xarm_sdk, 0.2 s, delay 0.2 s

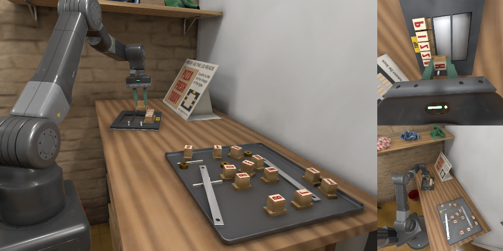R 530 453 83, 7 -5 -100, -87 49 -9, 29. Base. Camera 78 -677 365, 51 80 -31, 85 -52 5
arm.set_servo_cartesian([530.1, 453.1, 82.6, -174.9, -0.3, -119.6])
arm.set_gripper_position(223)
base.move(0.0, 0.0, 0.0)

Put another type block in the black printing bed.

arm.set_servo_cartesian([528.8, 469.5, 53.3, -175.0, -0.4, -119.2])
arm.set_gripper_position(2)
